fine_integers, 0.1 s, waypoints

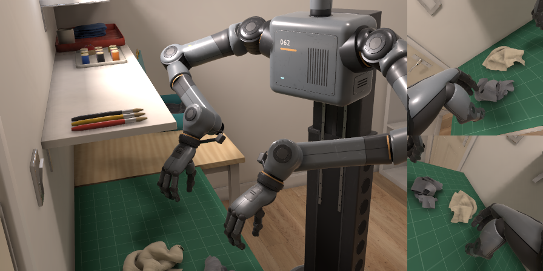R 514 -146 929, -2 -2 -100, 100 5 -2, 41, tips 17 18 124, 26 76 125, 6 76 125, -15 76 121. L 554 134 930, 0 -1 -100, -96 28 0, 41, tips 17 -18 124, 26 -76 125, 6 -76 125, -15 -76 121. Base. Camera 1254 766 1581, -63 -68 -38, -72 69 -6
51374,-14600,92945,-21590,-22797,401,4111,1686,1811,12368,2615,7567,12491,560,7575,12464,-1517,7584,12077,55414,13357,92954,18803,-25076,55,4129,1658,-1813,12351,2616,-7579,12498,560,-7605,12479,-1518,-7595,12092,0,0,0

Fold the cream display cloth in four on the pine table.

52775,-12350,91047,-23407,-22092,-1211,4042,1684,1826,12362,2602,7534,12489,560,7489,12457,-1497,7458,12075,55431,13325,92953,18756,-25102,-3,4154,1674,-1862,12353,2595,-7456,12494,560,-7474,12470,-1510,-7609,12092,0,0,-2
